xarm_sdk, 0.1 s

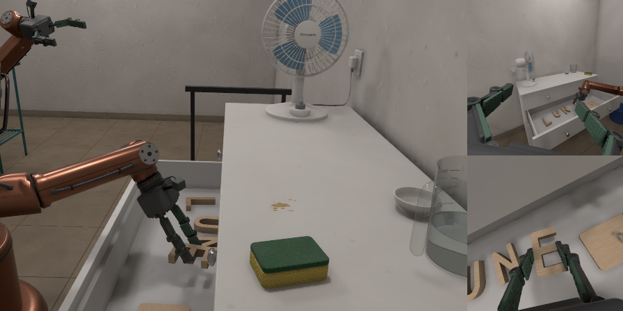R 426 -637 92, 27 -43 -86, -85 -52 -1, 53. L 511 99 555, 35 -93 -7, -89 -31 -34, 138. Camera -146 -1332 678, 67 65 -35, 70 -71 3
right.set_servo_cartesian([426.0, -637.1, 92.1, -179.6, -30.7, -58.7])
right.set_gripper_position(328)
left.set_servo_cartesian([511.2, 98.5, 555.0, -101.7, -70.0, -148.5])
left.set_gripper_position(850)

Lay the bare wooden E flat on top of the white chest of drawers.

right.set_servo_cartesian([419.5, -612.7, 162.4, -179.6, -30.7, -57.2])
right.set_gripper_position(249)
left.set_servo_cartesian([511.3, 98.5, 554.9, -101.8, -70.0, -148.5])
